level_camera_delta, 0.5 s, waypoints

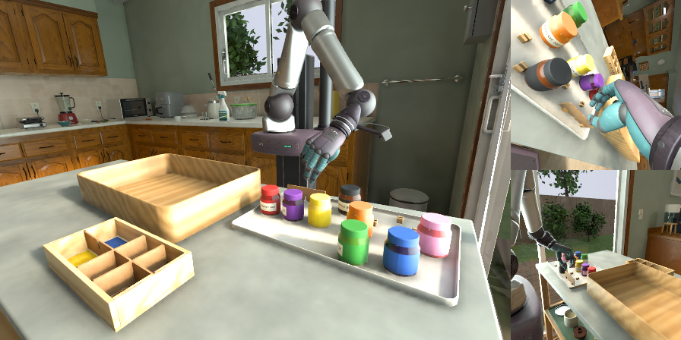R 146 215 670, -40 89 22, -58 -6 -81, 15, tips 15 32 124, 24 62 125, 7 61 125, -10 40 66, -22 39 59. Base. Camera 298, -1 27 96, 100 5 0

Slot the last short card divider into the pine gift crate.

R503538502500500500501t500500500m500501500r500500500l501500500
